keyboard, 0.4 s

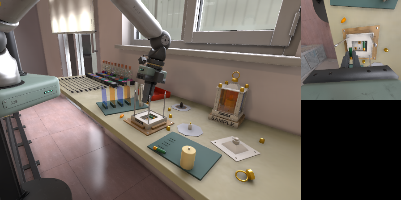R -5 206 593, -18 97 -16, 71 24 66, 8. Base. Camera 1052, 2 33 94, 100 -5 0

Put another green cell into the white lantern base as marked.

> d1 f47 s1 x8
